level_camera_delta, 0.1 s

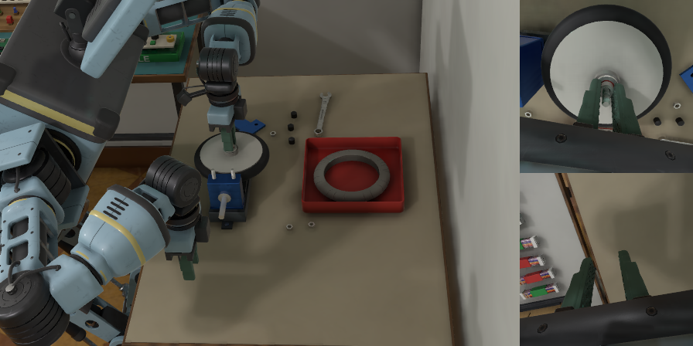R -225 1154 1064, 0 100 0, 10 0 99, 30. L -171 1212 1479, 0 100 0, 21 0 98, 14. Base. Camera 1322, -6 66 75, 100 9 0

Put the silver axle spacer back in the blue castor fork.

R500500500 L500501500501500501514 B500500500
